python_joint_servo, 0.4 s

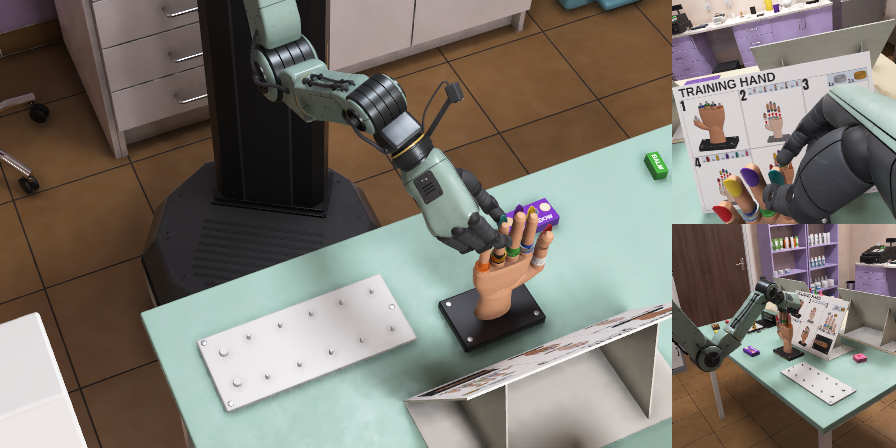R joints -37 20 108 17 -75 43, 532 481 249, -17 69 -71, 97 23 0, 13, tips 20 34 148, 21 78 150, 8 53 88, -13 49 79. Torso joints 669. Base. Camera 1562 367 1562, -60 -8 -79, -14 99 1
arm.servo_j([-0.645, 0.354, 1.887, 0.293, -1.311, 0.756])
arm.gripper.move(0.013)
arm.move_thumb(0.020, 0.034, 0.148)
arm.move_index(0.021, 0.078, 0.150)
arm.move_middle(0.008, 0.053, 0.088)
arm.move_ring(-0.013, 0.049, 0.079)
torso.move(0.669)
base.move(0.000, 0.000, 0.000)

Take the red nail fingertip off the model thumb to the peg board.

arm.servo_j([-0.602, 0.347, 1.982, 0.322, -1.404, 0.751])
arm.move_middle(0.008, 0.053, 0.090)
